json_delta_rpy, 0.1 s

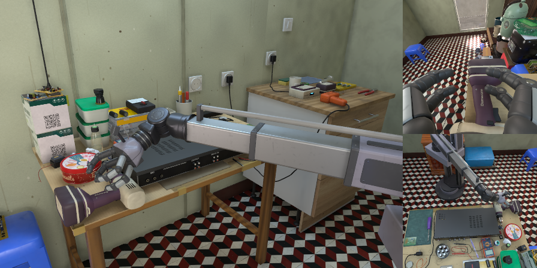R 134 949 108, -70 55 -46, 65 75 -9, 54, tips 18 -35 135, 18 35 135, -18 35 135, -18 -35 135. Camera -523 563 541, 91 14 -38, 16 -99 1

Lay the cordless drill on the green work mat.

{"arm": {"position": {"x": -0.1, "y": 0.2, "z": -2.9}, "rotation": {"roll": 0.1, "pitch": 0.2, "yaw": 0.0}, "grip": 0.44}}
